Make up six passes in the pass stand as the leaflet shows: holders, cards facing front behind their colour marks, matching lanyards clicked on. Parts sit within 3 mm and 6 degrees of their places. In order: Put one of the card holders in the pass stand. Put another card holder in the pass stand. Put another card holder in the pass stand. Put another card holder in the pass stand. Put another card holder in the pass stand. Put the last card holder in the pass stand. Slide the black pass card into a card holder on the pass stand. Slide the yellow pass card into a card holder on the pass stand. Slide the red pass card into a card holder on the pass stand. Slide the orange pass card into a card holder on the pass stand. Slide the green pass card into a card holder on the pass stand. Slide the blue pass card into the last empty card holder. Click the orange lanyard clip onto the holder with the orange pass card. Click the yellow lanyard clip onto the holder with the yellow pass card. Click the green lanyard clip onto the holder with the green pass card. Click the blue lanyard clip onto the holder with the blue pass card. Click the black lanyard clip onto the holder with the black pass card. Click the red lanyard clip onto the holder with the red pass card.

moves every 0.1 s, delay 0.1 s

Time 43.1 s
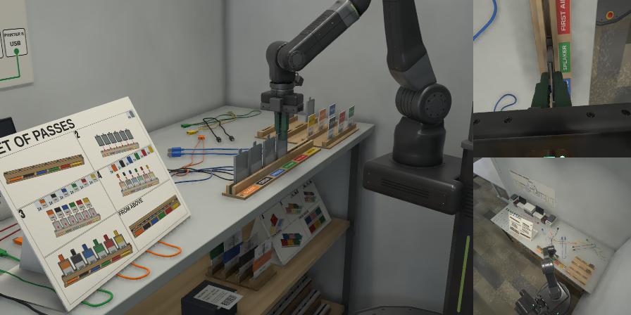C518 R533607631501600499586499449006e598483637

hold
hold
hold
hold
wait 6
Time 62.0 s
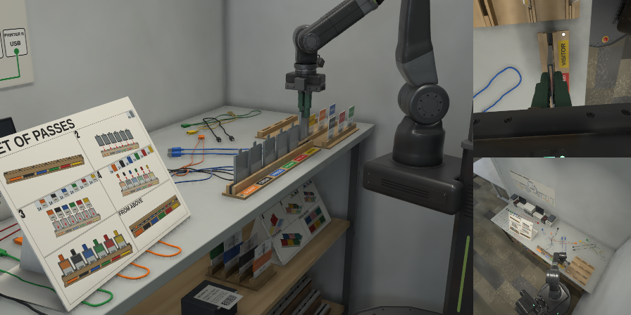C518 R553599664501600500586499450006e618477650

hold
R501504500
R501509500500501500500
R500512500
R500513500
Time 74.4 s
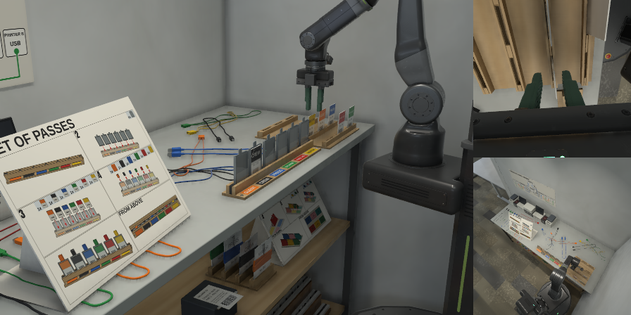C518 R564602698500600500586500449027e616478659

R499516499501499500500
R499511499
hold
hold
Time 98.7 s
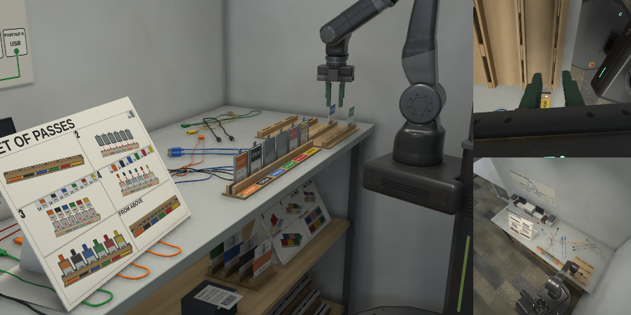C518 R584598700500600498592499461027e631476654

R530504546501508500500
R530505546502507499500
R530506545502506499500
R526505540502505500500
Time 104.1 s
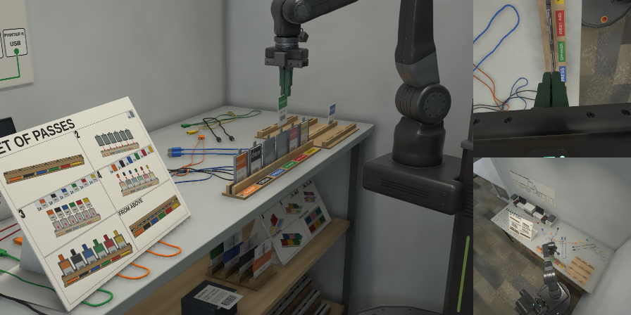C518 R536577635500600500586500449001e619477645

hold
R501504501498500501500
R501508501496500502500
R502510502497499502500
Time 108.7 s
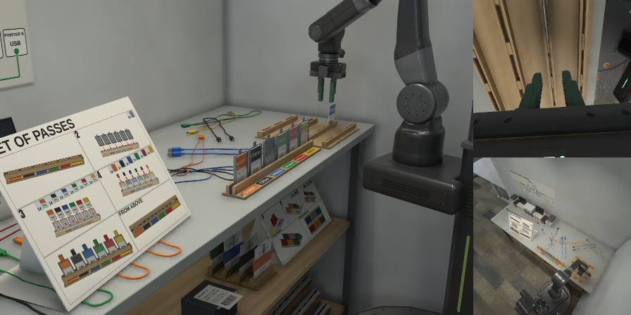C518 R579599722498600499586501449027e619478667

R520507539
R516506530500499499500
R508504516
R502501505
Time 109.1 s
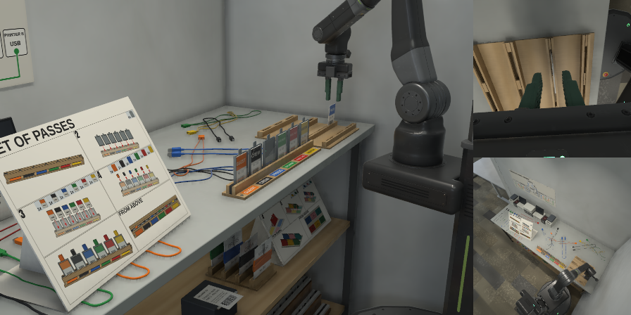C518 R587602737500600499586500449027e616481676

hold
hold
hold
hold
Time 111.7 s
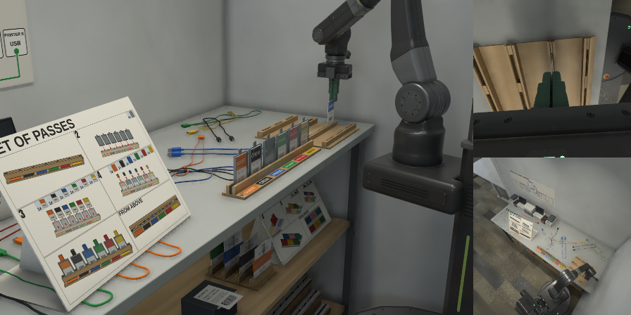C518 R585600734500600501586501449001e618479671

R470487459499499499500
R470488458499498500500
R471488458
R472488458500498501500
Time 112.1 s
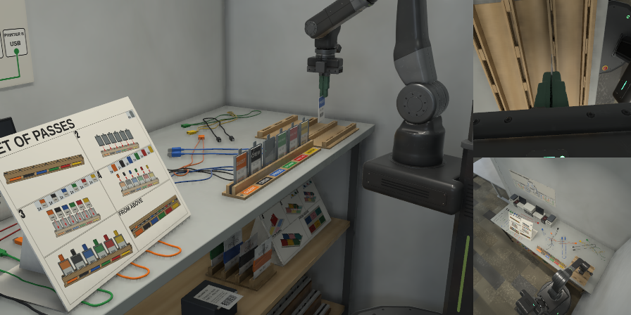C518 R572594716501600500587500451001e620477661

R473488457
R473488456500498501500
R473489456499498501500
R474489456499498501500
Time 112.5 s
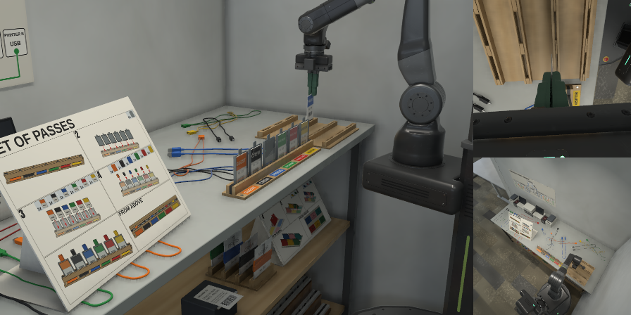C518 R562589699500600501588501453001e623477656

R474489456499498501500
R475489455
R476489455500499501500
R477489454
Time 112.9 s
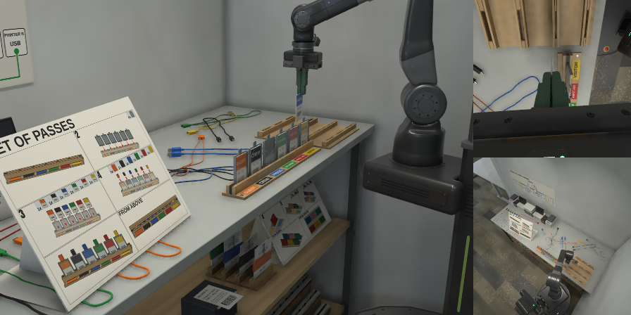C518 R549584677499600501589501455001e624476651

R478490453499499501500
R478490453
R479491454499501501500
R480491453
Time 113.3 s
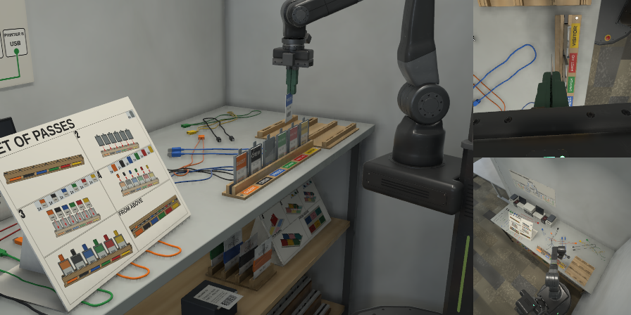C518 R540579657498600501590502456001e621477648

R481492452499502500500
R482493452499502500500
R482495452499502500500
R483497453499503500500
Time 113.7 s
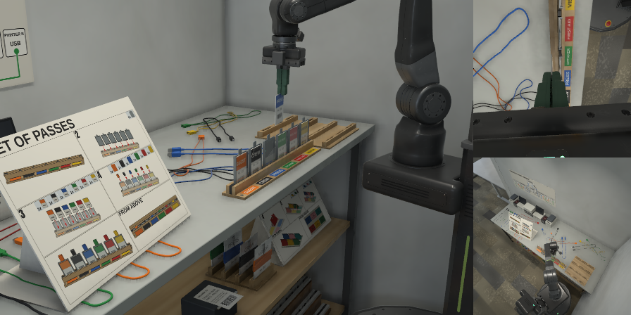C518 R532576635498600501588502453001e615478643

R486500459499503499500
R490503469499503499500
R494503483
hold
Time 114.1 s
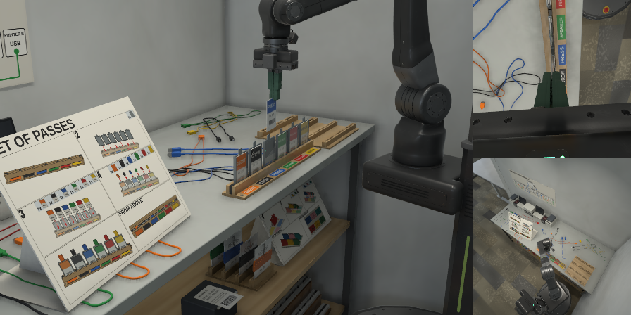C518 R526577619500600501586501449001e609480638

R501499501500500500500
hold
hold
hold
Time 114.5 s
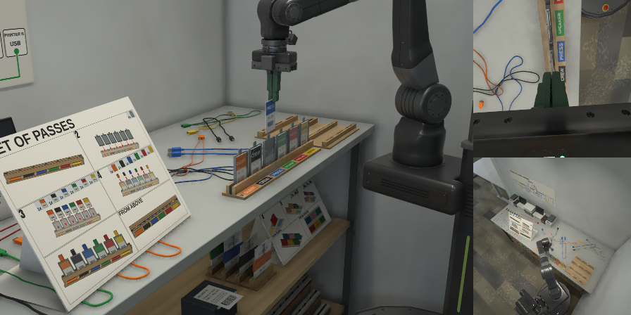C518 R526577619500600501586501449001e608480638

hold
R501500502
hold
R501499502
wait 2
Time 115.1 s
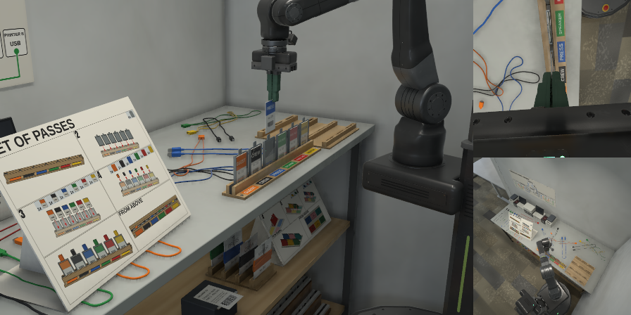C518 R526577619500600501586501449001e609480638

hold
R501503500498500501500
R500507500496500502500
R500509501496500502500
R501511501
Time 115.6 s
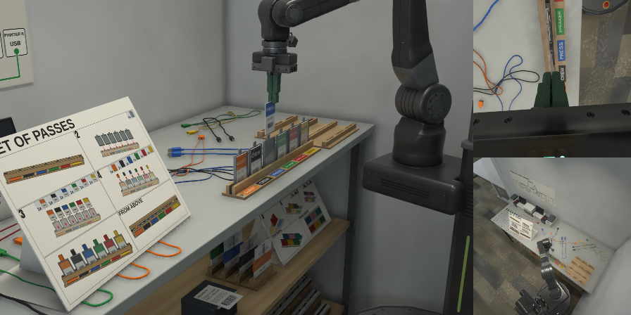C518 R526579619498600497586500449001e609480638

R501512501
R500512501
R501517501
R501524501
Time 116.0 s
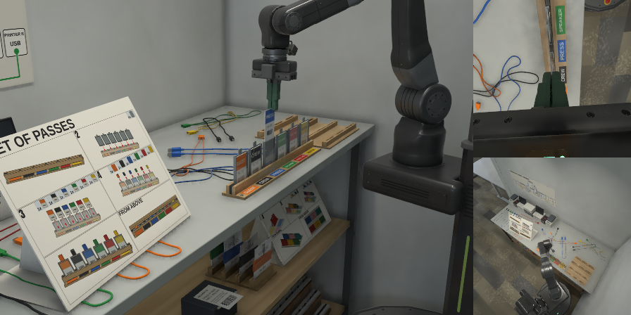C518 R526585619498600496586500449001e606481637

R501529501
R501531501
R501527501
R501521501
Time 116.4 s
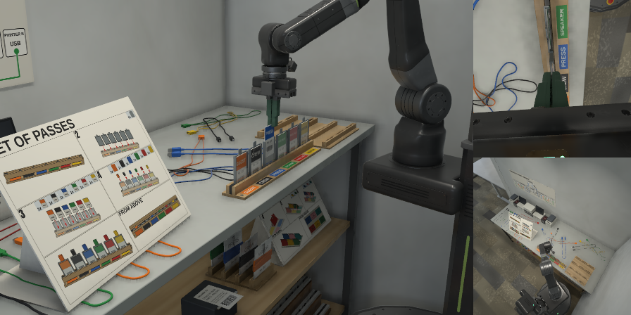C518 R526596619498600496586500449001e601483635

R501511500
hold
hold
hold
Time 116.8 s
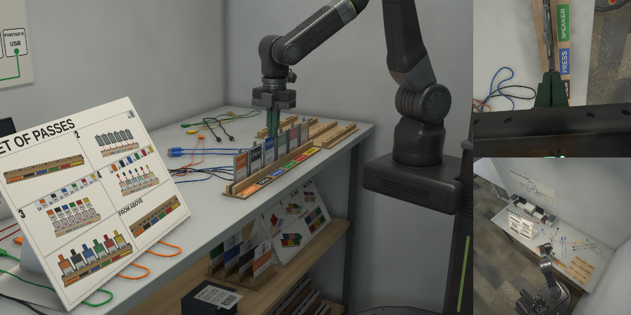C518 R526602619498600496586500449001e598484634

R500500501500500500527
hold
R501499501
hold
hold
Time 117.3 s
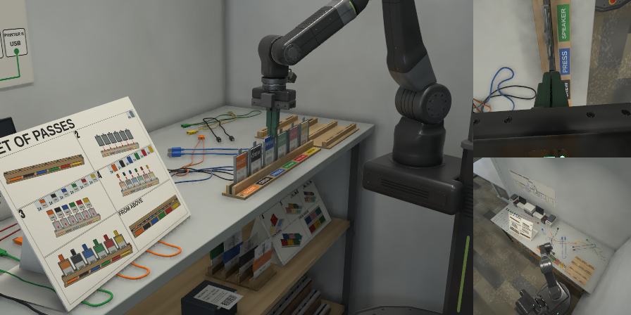C518 R526602619498600496586500449013e598484634

hold
hold
hold
hold
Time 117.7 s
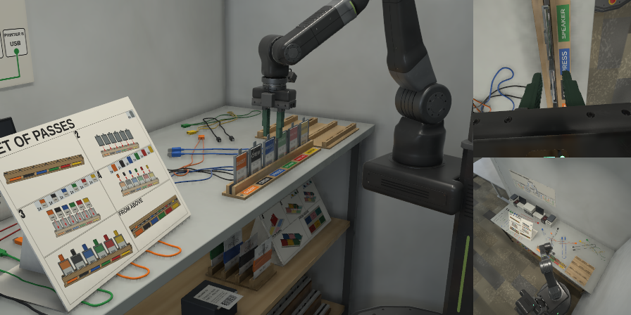C518 R526602619498600496586500449027e598484634

R498493501500496502540
R496487502500491504540
R494486503500487505540
R492489504500484506540
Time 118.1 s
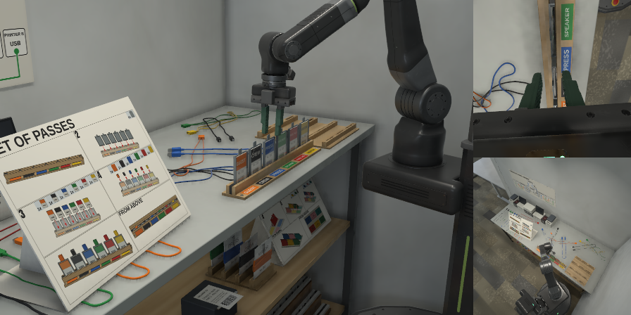C518 R525598620494600496590503457046e600483635

R490491505501483506523
R489491505501483506500
R489491505501483506500
R489492505502483507500
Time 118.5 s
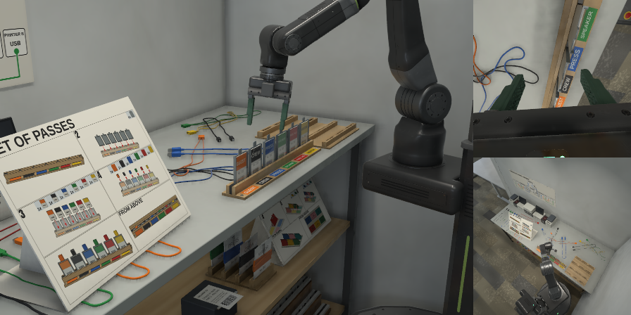C518 R520594621487599494598512482080e602482637

R489492505503483507500
R489492505503483506500
R489492505503483506500
R489493505503483506500
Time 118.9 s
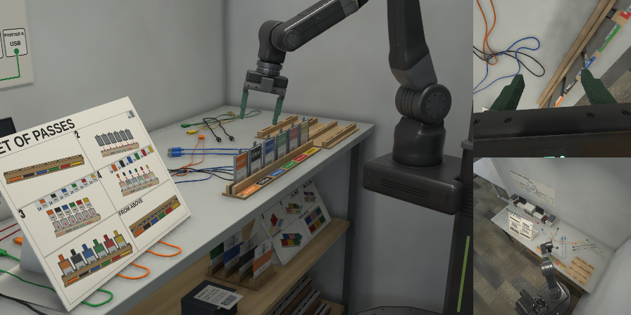C518 R514591623479597494597522509080e603482638

R489493505504483506500
R488493506505484507500
R488493506505484506500
R489493506505483506500
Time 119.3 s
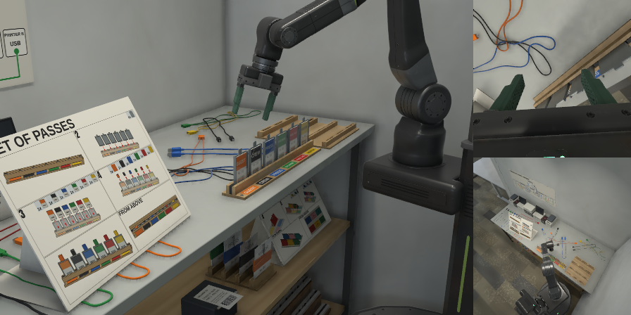C518 R509588625471595494589529535080e603482639

R489493506505483506500
R489493505506484506500
R488494505506484506500
R488494505506484506500
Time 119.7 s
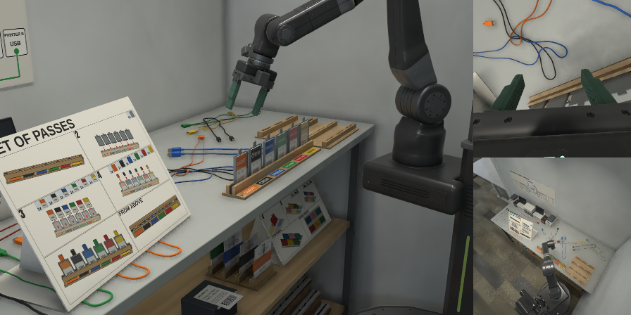C518 R504586627465594493576532556080e603482639

R489493506507485506500
R489493506507485506500
R488494506507484506500
R488495506508484505500
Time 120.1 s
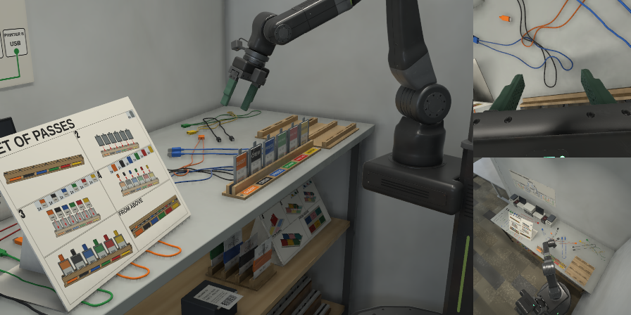C518 R499583629459591493557532575080e602482640

R489494505508485505500
R489494505508485506500
R488494506508485506500
R488494506509485506500
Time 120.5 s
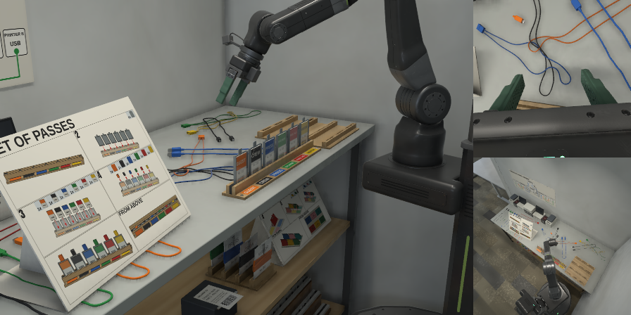C518 R493581631453588493535525590080e600482640

R488495506509485505500
R489495506510485505500
R489496506510486505500
R489496506509486505500
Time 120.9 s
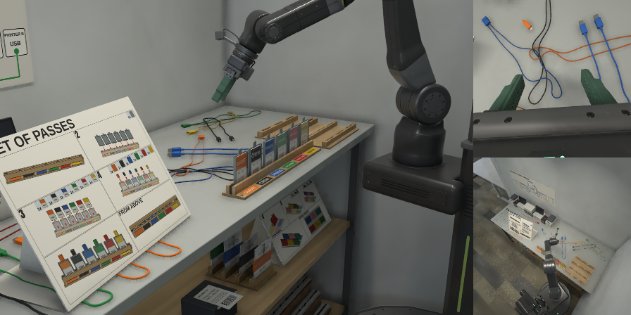C518 R487579634447584494508512599080e598483641

R490498505508488504500
R492499504507490503500
hold
R500499501501499501500
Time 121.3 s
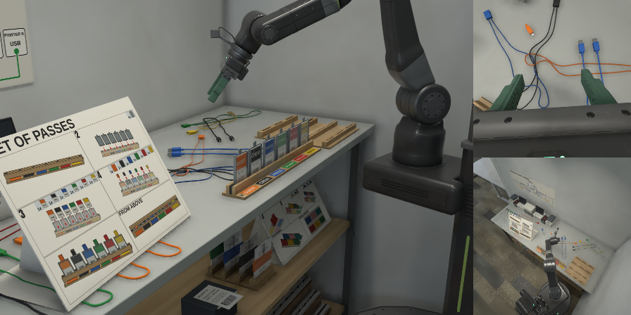C518 R482578636443582494491501600080e596484641

hold
hold
hold
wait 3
R493508508502501495500
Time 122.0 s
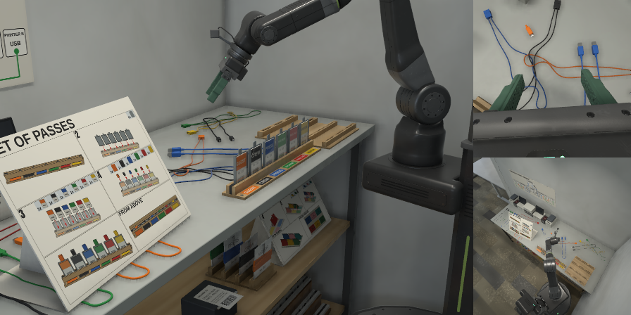C518 R482578636443582495491500600080e596484641

R484517516503502490500
R478526521503502487500
R479530522503502485500
R480533522503501484500
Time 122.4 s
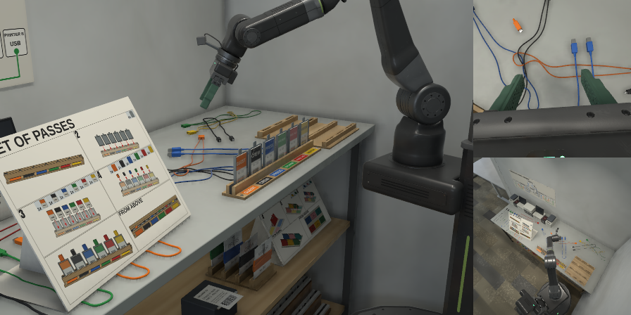C518 R475587643457590499493497600080e580492641

R480534522502501484500
R479535521501500484500
R479535520501499485500
R480534520500499486500
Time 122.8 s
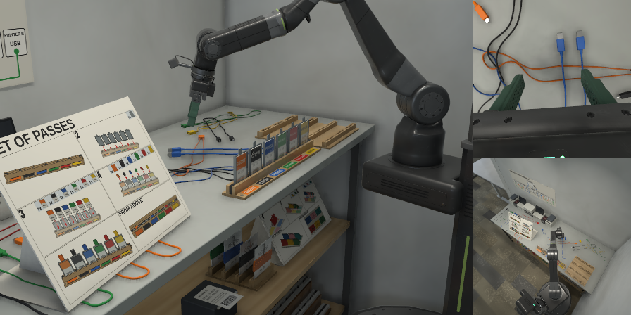C518 R465603652480598502492496600080e558509643

R480533520499499487500
R483528517498499490500
R487522512498499493500
R494510507
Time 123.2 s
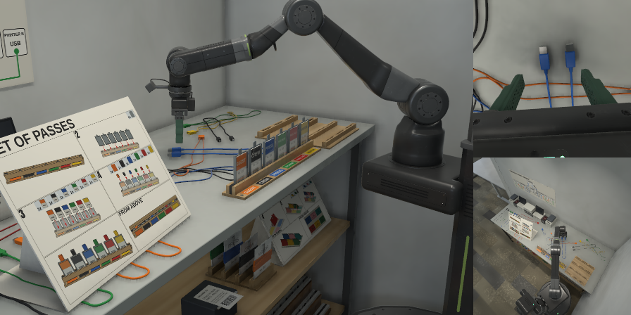C518 R456616660498600500490499600080e543529647

R499503502
R501498500
R501499500500500500500
R501499500
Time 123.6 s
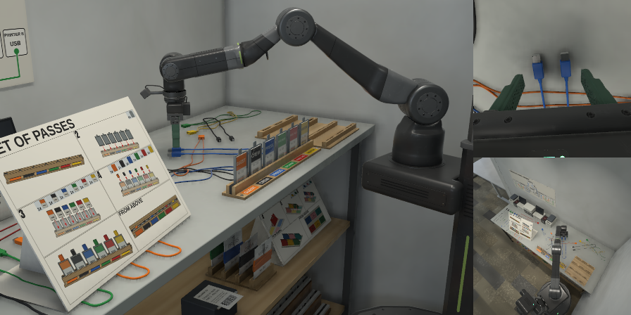C518 R455618661500600500490500600080e542530647

hold
hold
hold
R501498499
hold
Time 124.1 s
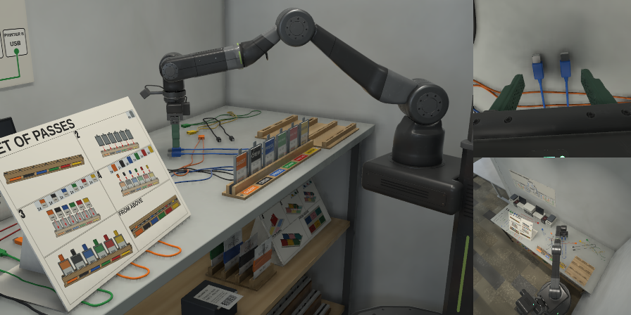C518 R455618661500600500490500600080e542530647

hold
hold
R501507500
R501515500
R501519500
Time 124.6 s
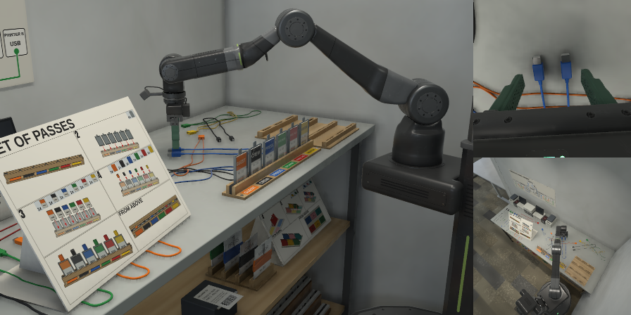C518 R455622661500600500490500600080e542532647

R501517500
R502509500
R502502500
hold
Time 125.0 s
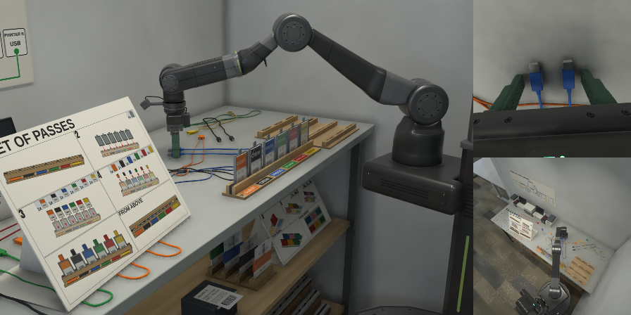C518 R455626661500600500490500600080e541534647

hold
R501499500500501500460
R502499500500501500460
R502499500500500500460
hold
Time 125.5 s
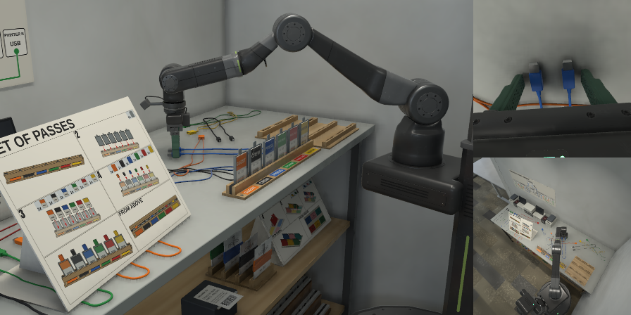C518 R455627661500600500491500600080e541534647

hold
R501499500500500501467
hold
hold
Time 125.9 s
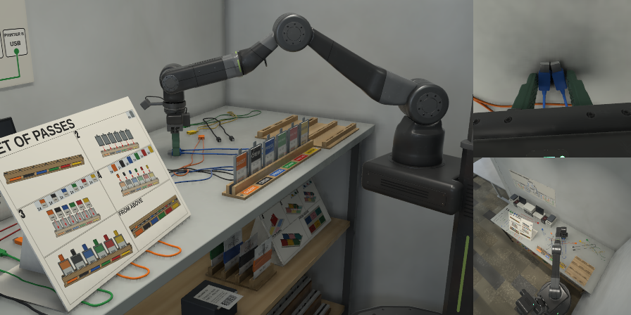C518 R455627661500600500491500600040e541534647

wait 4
R502499500500500500505
hold
hold
R501499500
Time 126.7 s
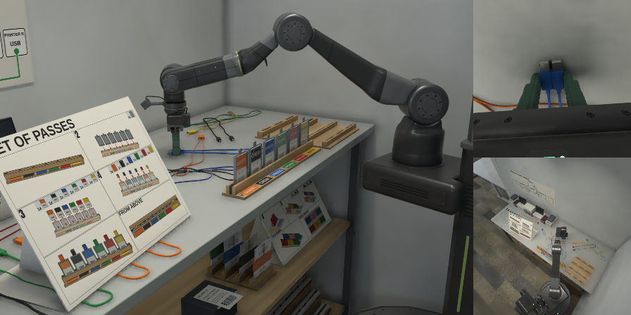C518 R455627661500600500491500600031e541534647

hold
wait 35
R507487498500498500500
R514477497500497500500
R524479495500494500500
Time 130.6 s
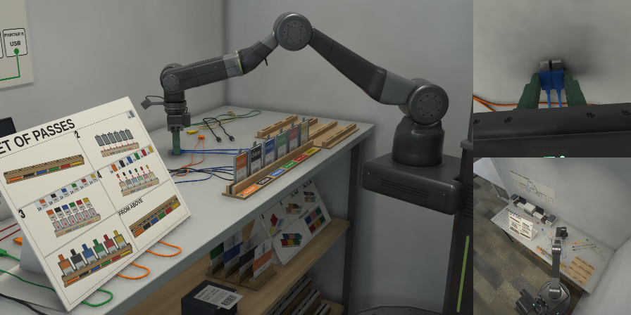C518 R457623660500600500489500599031e543529647

R532490494500491500500
R535495493500490500500
R535497493500490500500
R535499493500489500500
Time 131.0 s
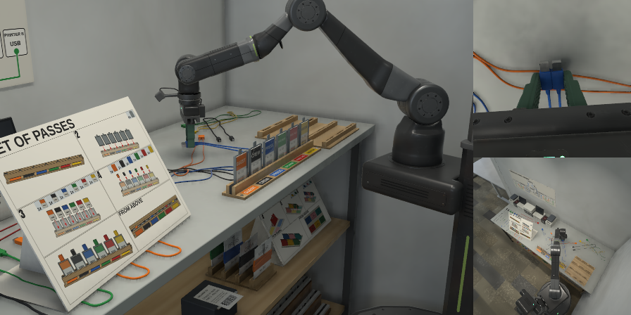C518 R470619658499600500476500597031e553516646

R535501493500489499500
R531505493500490499500
R526509493500492500500
R515506496500496500500
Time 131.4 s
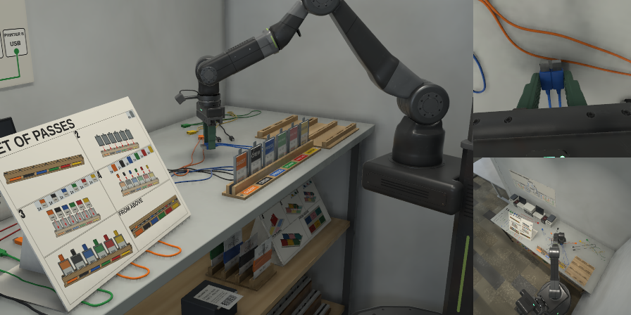C518 R484621655500600500461500592031e559508644

R506501499
hold
hold
hold
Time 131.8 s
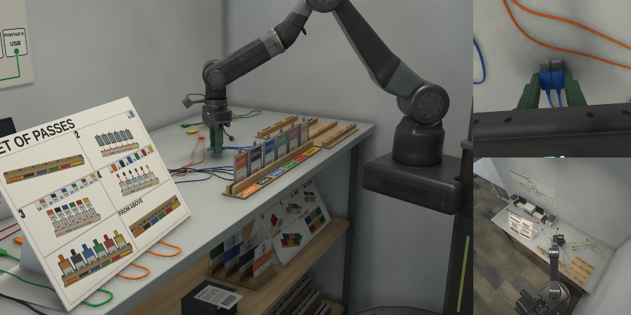C518 R486622654500600500459500591031e560508644

R501507501
R500513501500501500500
R495510503500504500500
R491502504500507500500
R490499505500508500500
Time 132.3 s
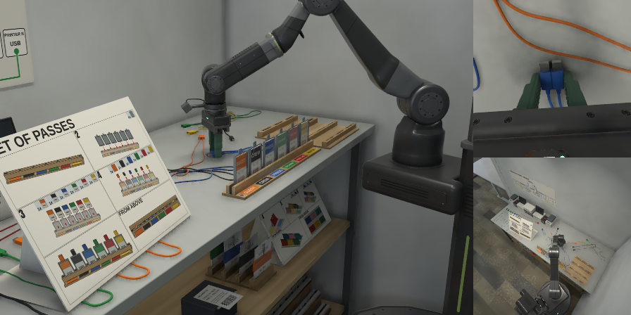C518 R484627655500600500463500593031e556511644

R489499505500508500500
R488499505500508500500
R487499505500508501500
R484499505500507501500
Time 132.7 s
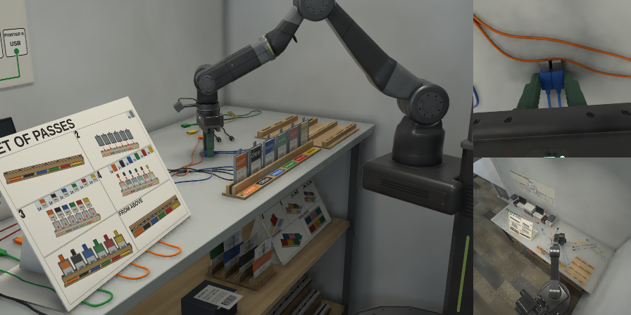C518 R478626657500600500475500597031e553515646

R481499505500506500500
R479499505500506500500
R479499504500505500500
R479499503500503501500
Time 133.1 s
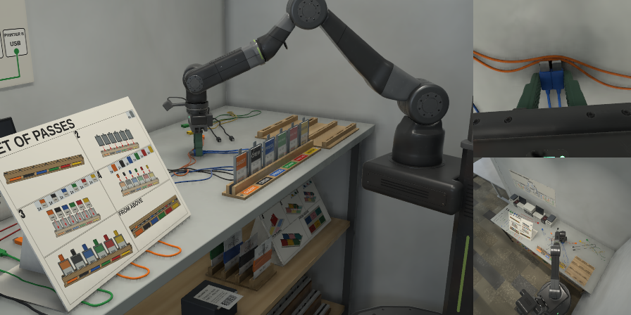C518 R471626659500600500483500599031e549520646

R479499502500502501500
R479499502500503500500
R479499501
R479499501500502501500
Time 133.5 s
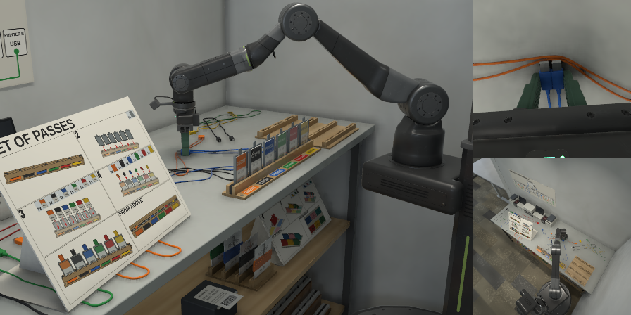C518 R459626660500600500488500599031e542531647

R482499502
R493499502500501500500
R505499501
R511499501
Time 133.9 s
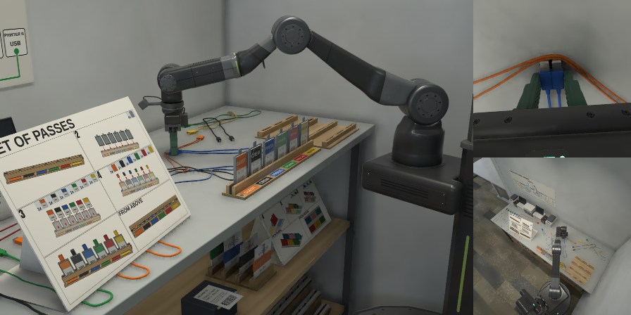C518 R454627661500600500490500600031e540535647

R512498501
R508499500
hold
hold
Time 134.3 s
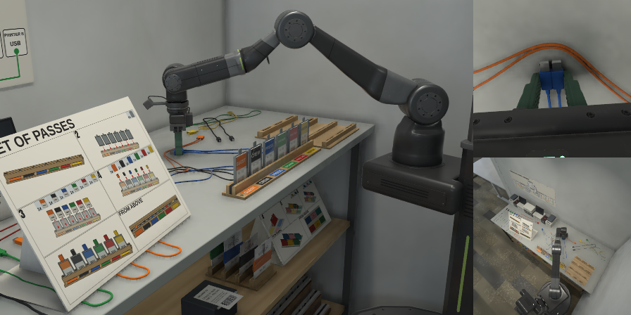C518 R457626661500600500490500600031e542532648

hold
hold
R501498500500500501515
R501498500500500500509
R501499500500500500500
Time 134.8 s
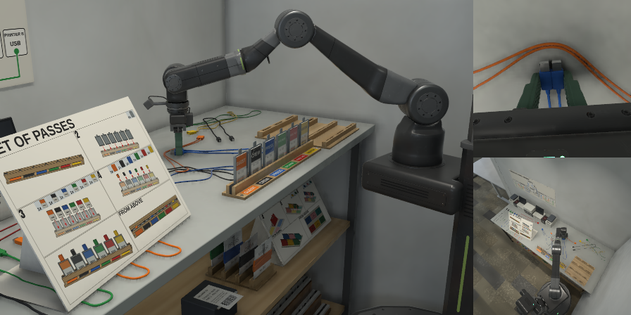C518 R457626661500600500490500600031e542532647

hold
hold
hold
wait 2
R502486501501499500494
